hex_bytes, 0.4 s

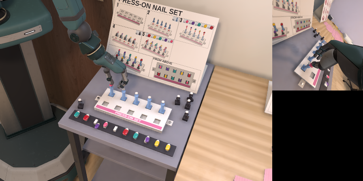R -58 754 770, 0 100 0, 95 0 -33, 16, tips 15 32 124, 24 63 125, 6 63 125. Base. Camera 828, 2 72 70, 100 -2 0

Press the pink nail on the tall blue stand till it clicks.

7FF7F2823800800800D2180C800808800800800800800800800800800
